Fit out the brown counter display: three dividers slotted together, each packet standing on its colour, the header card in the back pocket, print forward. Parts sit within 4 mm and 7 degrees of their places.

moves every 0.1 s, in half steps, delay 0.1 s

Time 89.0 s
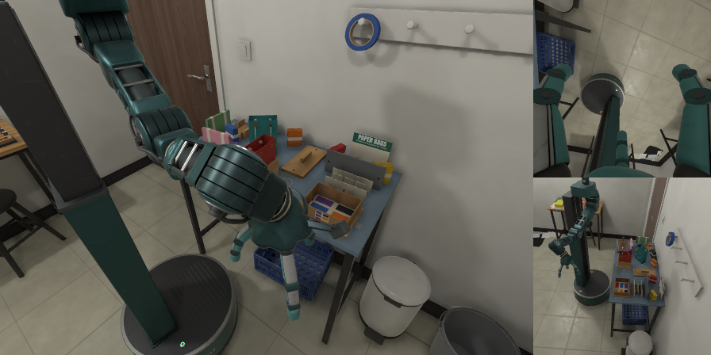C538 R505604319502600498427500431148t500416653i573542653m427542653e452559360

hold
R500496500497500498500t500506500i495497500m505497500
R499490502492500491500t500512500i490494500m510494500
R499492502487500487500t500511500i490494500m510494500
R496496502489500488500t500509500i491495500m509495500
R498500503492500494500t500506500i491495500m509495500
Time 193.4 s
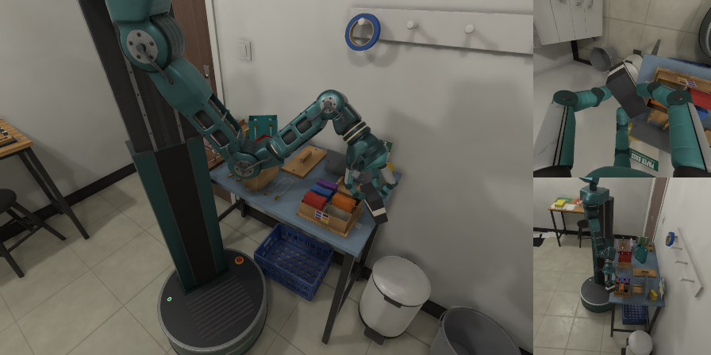C538 R567610377536593492450526583035t500475650i526515652m480512650e485601400

B520501536
R504502498 B528502547
B534502556
B539503565
R502500501 B542503571
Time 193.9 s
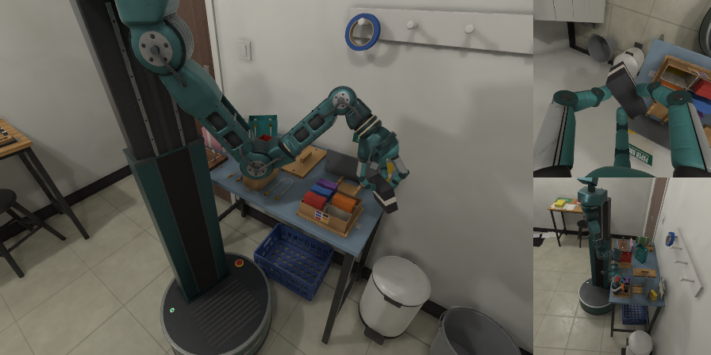C538 R579610388537593497439526575035t500475650i526515652m480512650e494601399

R500500503500498500500 B546503577
B548504580
B548504582
R501500502 B547504580
B545504576
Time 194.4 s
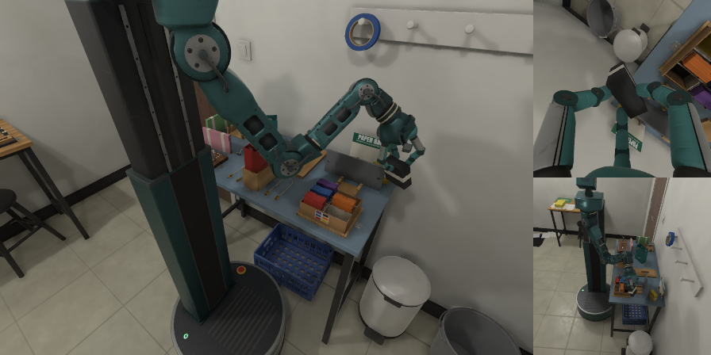C538 R598610413536593508421526555035t500475650i526515652m480512650e513601401

R499498503 B542503571
B538503563
B532502553
B526502545
R497498499 B519501532
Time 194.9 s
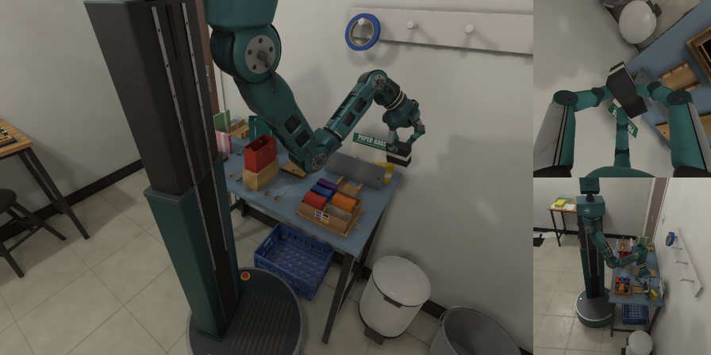C538 R609610439533593516410526534035t500475650i526515652m480512650e529601406

R497498499 B512501520
R497498497 B505501509
R497498497
hold
R498498499500502500500
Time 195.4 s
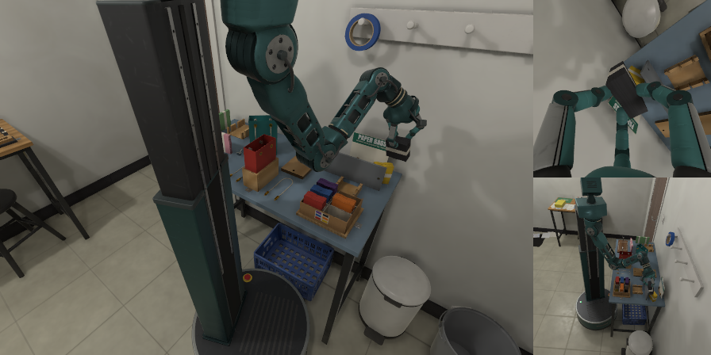C538 R611610445532593518408526528035t500475650i526515652m480512650e533601408

hold
R502500501
hold
hold
hold
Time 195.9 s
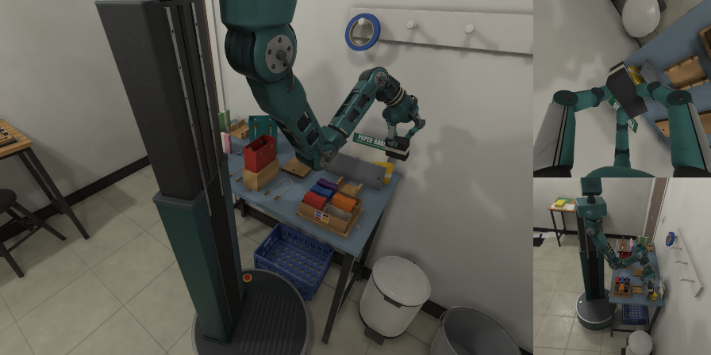C538 R611610446532593518408526529035t500475650i526515652m480512650e533601408

R487502491 B500500500
R474508483500498500500
R454520472499494498500
R441528463498492494500
R425534453499490490500
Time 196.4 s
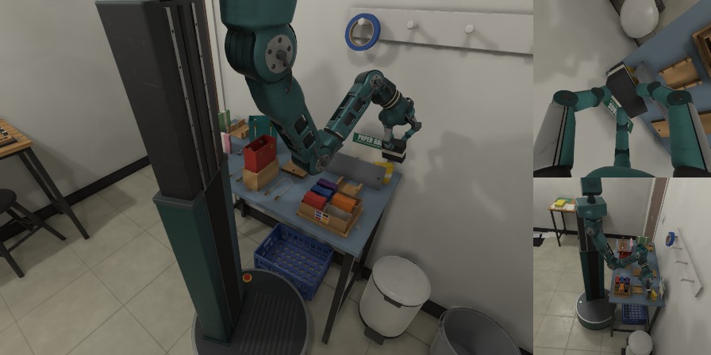C538 R606612443532593518407527527035t500475650i526515652m480512650e529604405

R420536449501490489500
R417536448497490497500
R417534448490492509500
R425532452482492524500
R433532458476494537500
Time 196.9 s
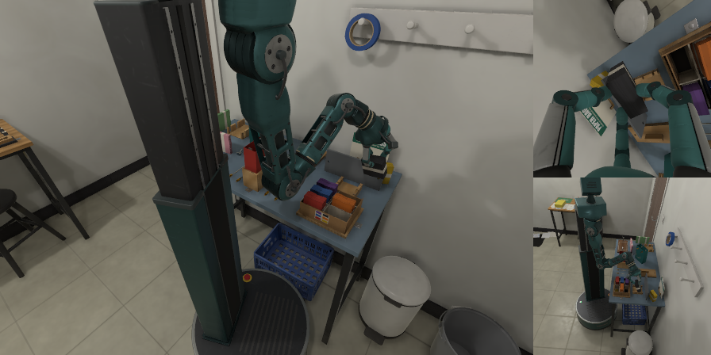C538 R586621430534592519407531518035t500475650i526515652m480512650e508612390

R446532466473494544500
R460532472475496543500
R478530484483498532500
R489526493489500518500
R498516499496500507500
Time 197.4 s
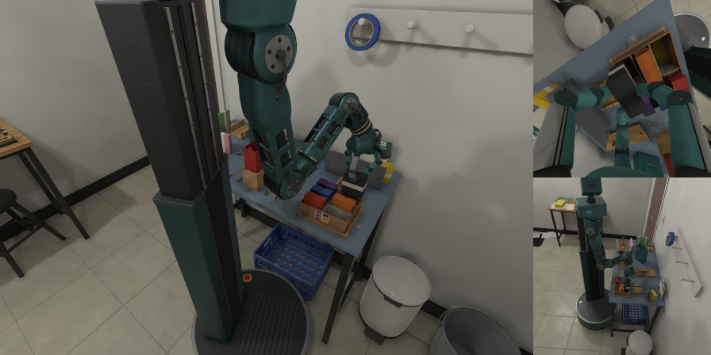C538 R572629421503600501401502511035t500476650i526515652m480512650e511612391

hold
R500500500
hold
hold
R501506504496502501500
R500516506494502502500
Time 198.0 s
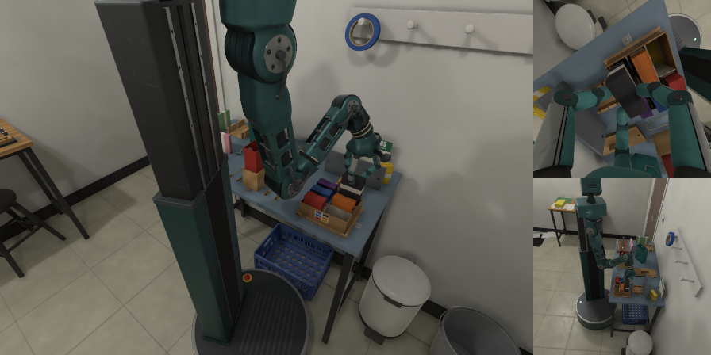C538 R572631421499600499401499511035t500476650i526515652m480512650e511612391

R500532506494502502500
R499546502
R499554502497500503500
R499554504495500506500
R502546506495500504500
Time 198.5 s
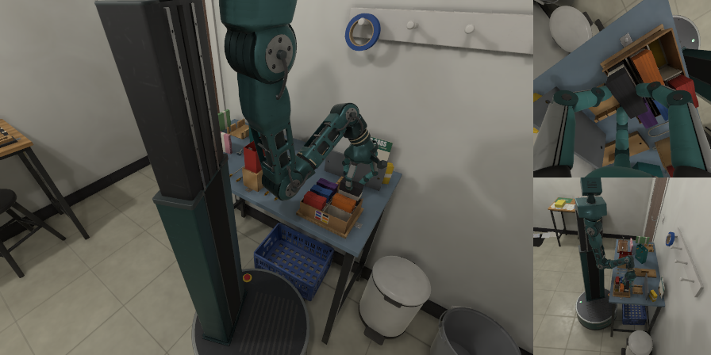C538 R572640422497600495401498512035t500476650i526515652m480512650e509612391

R501536504496500501500
R501520502498500501500
hold
hold
hold
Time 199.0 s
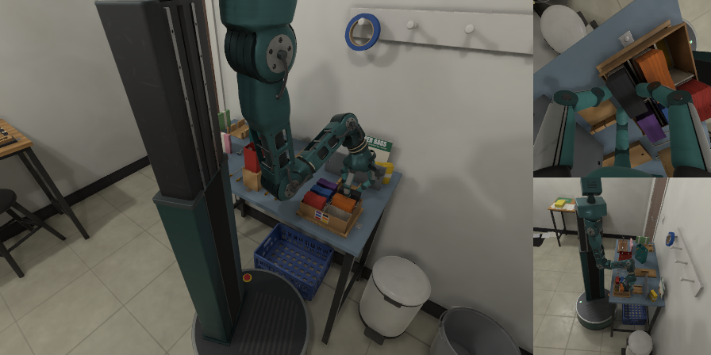C538 R572648423495600492401496512035t500476650i526515652m480512650e509612390

hold
R499504498
R499508498i487493495m507496497
Rt500501500i491495497m504498499
Rt500496501i497498499m497502501
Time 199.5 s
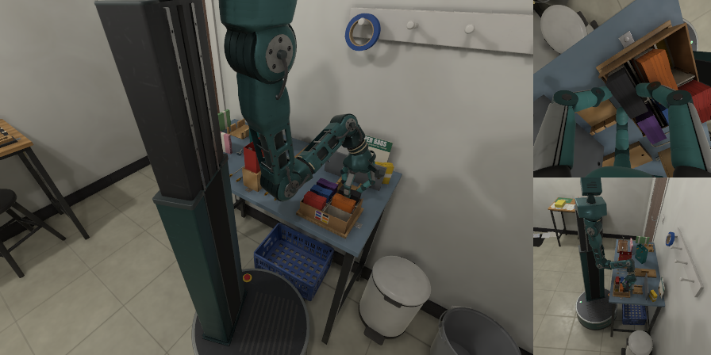C538 R572649423495600492401496512035t500476650i527515652m480512650e508612390

Rt500492502i501501500m492505502
Rt500492502i502501501m491505503
Rt500493502m492505502
Rt500498501m497502501
hold
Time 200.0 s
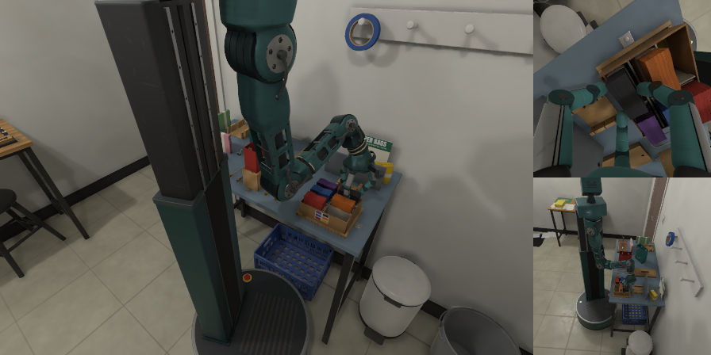C538 R572649423495600492401496512050t500466653i529516653m471517653e508612390

Rm501499500
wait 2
R500484500
R500466500502500499500i501500500
R506452507509496489500
R515448514516492478500
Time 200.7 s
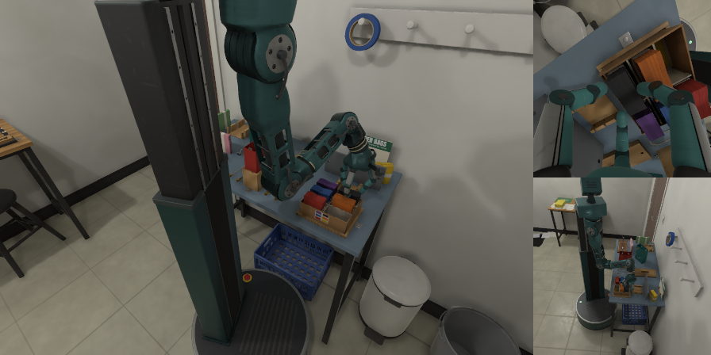C538 R572646422495600492401496512050t500467653i529517653m471517653e509612391

R530452529523488466500
R545460545529484458500
R560470559529478456500
R568480567521476460500
R577488575512474471500
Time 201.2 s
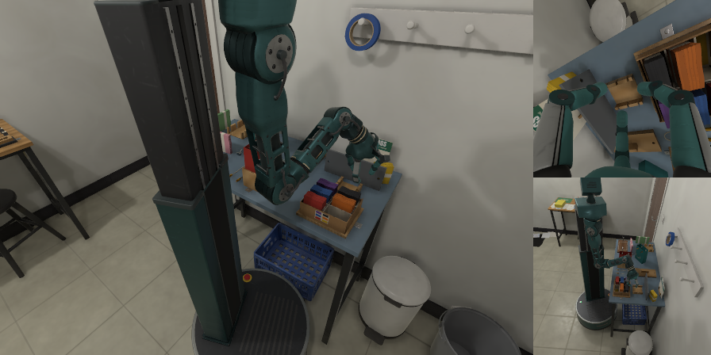C538 R581635432524596513403524502050t500467653i529517653m471517653e505613387

R580492578503472482500
R584496579491472498500
R584500579483472513500
R581502574480474529500
R572506566476476539500
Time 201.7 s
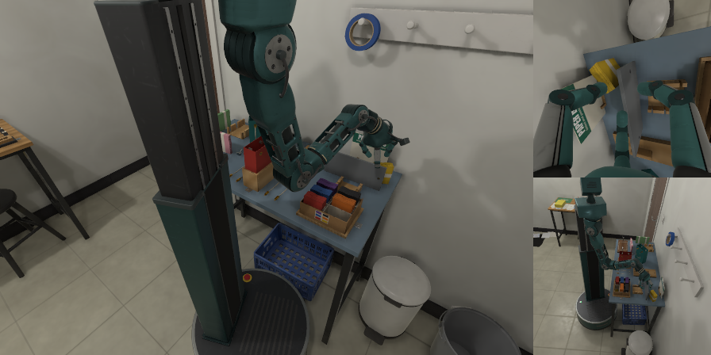C538 R602633452528594519408532479050t500467653i529517653m471517653e520608399

R560512553477480542500
R546520541480484539500
R528526523486490531500
R514528511490494522500
R502522501495496512500
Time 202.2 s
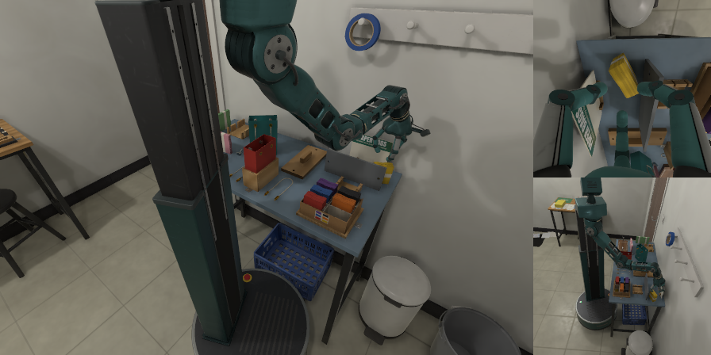C538 R615637464494600504408495461050t500467653i529517653m471517653e548587417

R500510500
R500502500500500500500
hold
hold
R501512498500504500500
